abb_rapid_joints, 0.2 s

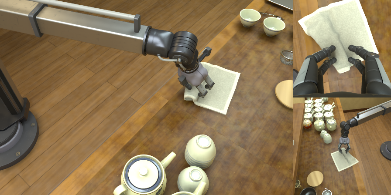R joints -68 303 303 18 -75 26, 404 1096 39, -19 35 -92, 77 63 8, 32, tips 18 -24 147, 18 24 147, -18 24 146, -18 -24 146. Torso joints 795. Camera 1017 854 791, -61 6 -79, 9 100 1
MoveAbsJ [-68.4,303.3,303.3,18.3,-75.3,25.9], vmax, fine, tool0;
g_MoveTo 31.9;
Set_thumb [18.4,-23.9,146.9];
Set_index [18.4,24.0,146.7];
Set_middle [-18.4,24.0,146.4];
Set_ring [-18.4,-23.6,146.4];
Set_torso [795.0];

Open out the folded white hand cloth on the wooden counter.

MoveAbsJ [-69.4,308.2,308.2,13.2,-77.3,27.1], vmax, fine, tool0;
Set_index [18.4,24.1,146.7];
Set_middle [-18.4,24.1,146.3];
Set_ring [-18.4,-23.7,146.4];
